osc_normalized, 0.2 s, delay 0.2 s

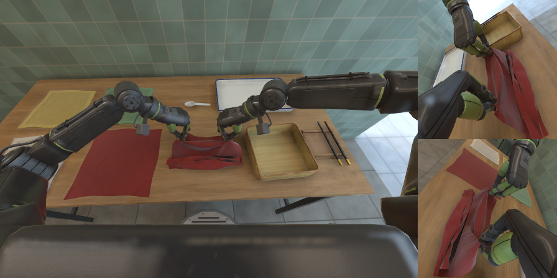R 403 -65 107, -6 0 -100, 21 98 -1, 0, tips 16 33 123, 23 44 124, 6 42 123, -10 43 56, -22 42 51. L 405 97 110, -6 -3 -100, -30 95 -1, 0, tips 15 -40 124, 25 -47 125, 6 -42 123, -10 -43 56, -22 -41 51. Base. Head 0 57. Camera 93 0 577, 54 0 -84, 0 -100 0

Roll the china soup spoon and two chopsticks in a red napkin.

[0.011, -0.001, 0.024, 0.000, -0.006, 0.001, 1.00, 0.000, 0.000, 0.000, 0.000, 0.000, 0.000, 0.000, 0.000, 0.000, 0.000, 0.000, 0.000, 0.000, 0.000, 0.000, 0.011, 0.001, 0.025, 0.001, -0.013, 0.000, 1.00, 0.000, 0.000, 0.000, 0.000, 0.000, 0.000, 0.000, 0.000, 0.000, 0.000, 0.000, 0.000, 0.000, 0.000, 0.000, 0.000, 0.000, 0.000, 0.000, 0.000]
